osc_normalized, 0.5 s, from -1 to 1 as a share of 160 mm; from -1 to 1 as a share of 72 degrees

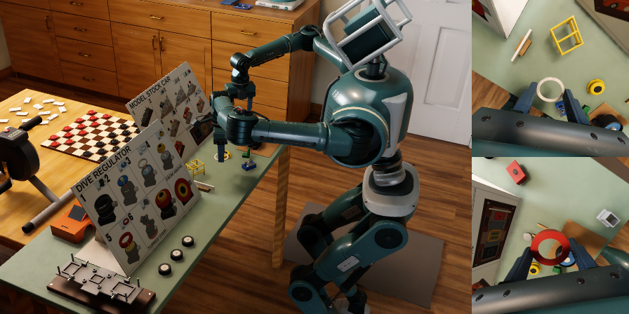R 502 -241 113, 1 0 -100, -87 -50 -1, 66. L 490 42 97, -1 0 -100, 26 -97 0, 49. Base. Camera 32 1527 1090, 22 -81 -54, -96 -27 1

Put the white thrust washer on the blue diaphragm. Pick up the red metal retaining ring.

[0.001, -0.002, 0.001, 0.000, 0.000, 0.000, -0.02, 0.000, 0.000, 0.000, 0.000, 0.000, 0.000, 0.23, -0.013, -0.063, -0.068]
